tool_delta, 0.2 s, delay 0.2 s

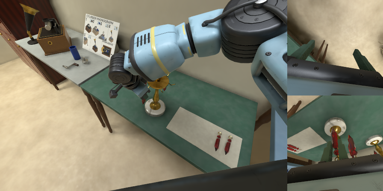R 1 408 368, 34 90 28, -65 1 76, 16. L -460 256 158, 0 100 0, -99 0 -15, 110. Base. Camera 585, 0 75 67, 100 0 0

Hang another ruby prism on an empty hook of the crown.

R497500506500493500496 L500500500 B500500500
